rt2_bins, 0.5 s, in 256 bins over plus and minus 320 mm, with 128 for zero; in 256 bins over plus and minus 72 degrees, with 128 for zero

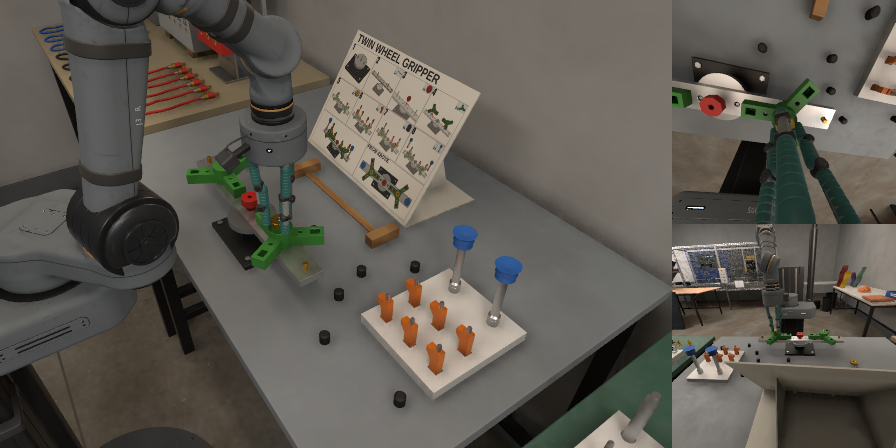R 411 -53 977, -1 3 -100, 81 -59 -2, 30. Base. Camera 106 -686 1523, 43 65 -63, 83 -56 0

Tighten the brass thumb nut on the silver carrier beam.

0 128 128 128 126 130 22 219 128 128 128
